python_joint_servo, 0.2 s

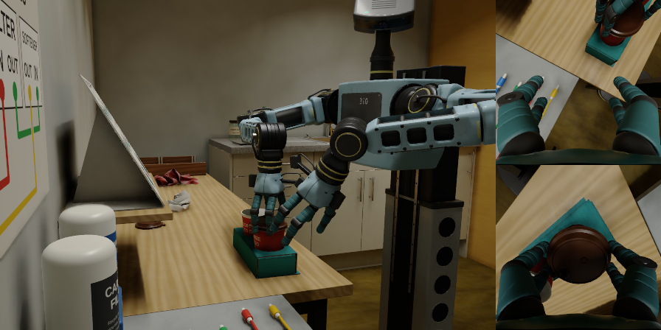R joints 77 8 -89 93 77 -90 34, 395 56 114, 0 0 -100, 63 78 0, 80, tips 18 -48 131, 19 48 131, -19 49 132, -19 -46 131. L joints 24 91 -34 129 -82 54 -119, 401 248 161, 24 -44 -86, -88 -47 0, 99, tips 18 58 131, 19 -58 131, -19 -58 131, -19 58 131. Torso joints 674. Base. Camera 751 1012 415, -30 -94 -15, -95 30 1
right.servo_j([1.340, 0.139, -1.546, 1.624, 1.340, -1.575, 0.588])
right.gripper.move(0.080)
right.move_thumb(0.018, -0.048, 0.131)
right.move_index(0.019, 0.048, 0.131)
right.move_middle(-0.019, 0.049, 0.132)
right.move_ring(-0.019, -0.046, 0.131)
left.servo_j([0.412, 1.594, -0.597, 2.252, -1.427, 0.936, -2.071])
left.gripper.move(0.099)
left.move_thumb(0.018, 0.058, 0.131)
left.move_index(0.019, -0.058, 0.131)
left.move_middle(-0.019, -0.058, 0.131)
left.move_ring(-0.019, 0.058, 0.131)
torso.move(0.674)
base.move(0.000, 0.000, 0.000)

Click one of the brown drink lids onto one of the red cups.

right.servo_j([1.359, 0.141, -1.548, 1.628, 1.359, -1.576, 0.591])
right.gripper.move(0.065)
right.move_thumb(0.018, -0.036, 0.131)
right.move_index(0.019, 0.030, 0.131)
right.move_middle(-0.019, 0.030, 0.132)
right.move_ring(-0.019, -0.029, 0.131)
left.servo_j([0.410, 1.594, -0.598, 2.252, -1.429, 0.934, -2.072])
left.gripper.move(0.100)
left.move_thumb(0.018, 0.058, 0.130)
